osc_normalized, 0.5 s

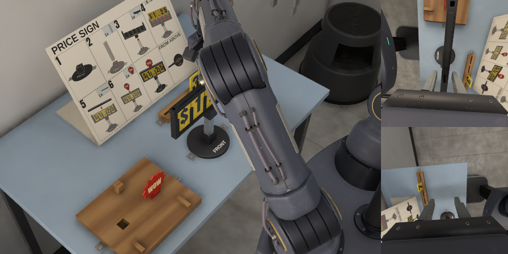R 450 -298 292, 0 0 -100, -100 -1 0, 49. L 449 3 235, -1 -1 -100, 100 0 -1, 36. Base. Camera -99 715 1086, 43 -50 -75, -76 -65 0

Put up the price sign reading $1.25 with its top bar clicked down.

[0.000, 0.000, 0.000, 0.000, 0.000, 0.000, 0.11, -0.003, 0.049, 0.174, 0.000, 0.000, 0.000, 0.35, 0.000, 0.000, 0.000]
